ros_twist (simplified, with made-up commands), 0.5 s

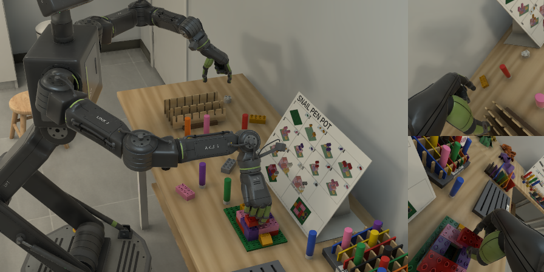R 632 -376 88, -5 10 -99, 37 -92 -11, 16, tips 15 25 124, 15 67 125, 7 45 63, -10 42 56, -22 42 51. L 500 280 183, -1 0 -100, -100 1 1, 50, tips 15 -3 125, 15 -92 125, 7 -44 74, -10 -41 66, -21 -39 60. Base. Camera 511 -1603 1143, -3 84 -54, 100 4 2

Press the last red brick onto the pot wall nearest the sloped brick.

right_twist: {linear: {x: 0.007, y: -0.001, z: -0.030}, angular: {x: 0.02, y: 0.01, z: -0.02}}
right_gripper: {position: 0.000}
right_thumb: {thumb_x: 0.000, thumb_y: 0.000, thumb_z: 0.000}
right_index: {index_x: 0.000, index_y: 0.000, index_z: 0.000}
right_middle: {middle_x: 0.000, middle_y: 0.000, middle_z: 0.000}
right_ring: {ring_x: 0.000, ring_y: 0.000, ring_z: 0.000}
right_little: {little_x: 0.000, little_y: 0.000, little_z: 0.000}
left_twist: {linear: {x: 0.000, y: 0.000, z: 0.000}, angular: {x: 0.00, y: 0.00, z: 0.00}}
left_gripper: {position: 0.050}
left_thumb: {thumb_x: 0.000, thumb_y: 0.000, thumb_z: 0.000}
left_index: {index_x: 0.000, index_y: 0.000, index_z: 0.000}
left_middle: {middle_x: 0.000, middle_y: 0.000, middle_z: 0.000}
left_ring: {ring_x: 0.000, ring_y: 0.000, ring_z: 0.000}
left_little: {little_x: 0.000, little_y: 0.000, little_z: 0.000}
cmd_vel: {linear: {x: 0.000, y: 0.000}, angular: {z: 0.000}}
